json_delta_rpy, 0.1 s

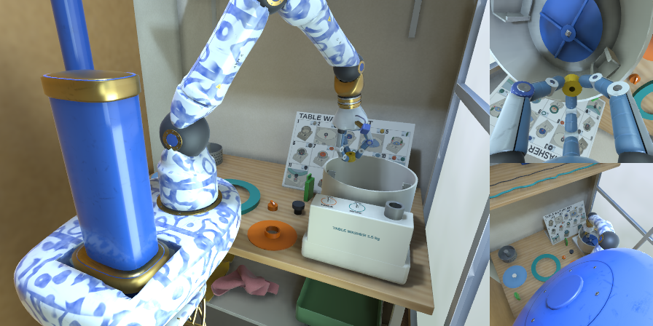R 400 -327 235, 18 -12 -98, -5 99 -13, 22, tips 0 -19 146, 18 10 146, -15 9 146. Base. Camera -499 -418 569, 83 40 -39, 43 -90 0

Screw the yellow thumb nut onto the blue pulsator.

{"arm": {"position": {"x": -5.7, "y": -15.2, "z": -15.9}, "rotation": {"roll": 1.8, "pitch": 2.7, "yaw": 1.9}, "grip": 0.05}}
